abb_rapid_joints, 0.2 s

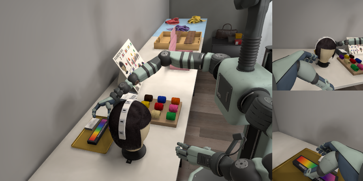R joints 94 31 63 66 5 -3 -21, 718 -103 97, 20 73 -65, 98 -16 13, 64, tips 13 1 105, 17 78 105, 3 78 105, -10 79 102. L joints 108 113 92 129 43 -40 -39, 338 285 229, -8 -83 -56, -98 17 -11, 81, tips 13 10 103, 18 -89 104, 3 -90 105, -11 -90 102. Torso joints 639. Base. Camera 505 781 769, 1 -86 -51, -100 3 -8
T_ROB_R: MoveAbsJ [93.8,31.4,63.4,66.3,4.5,-2.6,-20.6], vmax, fine, tool0;
T_ROB_R: g_MoveTo 64.4;
T_ROB_R: Set_thumb [13.0,0.7,104.5];
T_ROB_R: Set_index [17.4,77.7,105.2];
T_ROB_R: Set_middle [3.5,77.8,105.2];
T_ROB_R: Set_ring [-10.2,78.6,102.1];
T_ROB_L: MoveAbsJ [107.8,113.5,91.8,128.6,43.2,-40.2,-39.0], vmax, fine, tool0;
T_ROB_L: g_MoveTo 80.6;
T_ROB_L: Set_thumb [12.6,10.3,103.3];
T_ROB_L: Set_index [17.8,-89.0,104.3];
T_ROB_L: Set_middle [3.3,-89.5,105.3];
T_ROB_L: Set_ring [-10.6,-90.1,102.1];
Set_torso [638.7];
Set_base [0.0,0.0,0.0];

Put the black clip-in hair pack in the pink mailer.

T_ROB_R: MoveAbsJ [96.3,28.0,57.2,63.1,1.0,-3.6,-18.5], vmax, fine, tool0;
T_ROB_R: Set_thumb [13.1,0.5,104.5];
T_ROB_R: Set_index [17.5,77.9,105.2];
T_ROB_R: Set_middle [3.4,77.6,105.2];
T_ROB_R: Set_ring [-10.3,79.1,102.1];
T_ROB_L: MoveAbsJ [107.5,113.6,91.6,128.7,42.9,-40.1,-39.3], vmax, fine, tool0;
Set_torso [640.6];
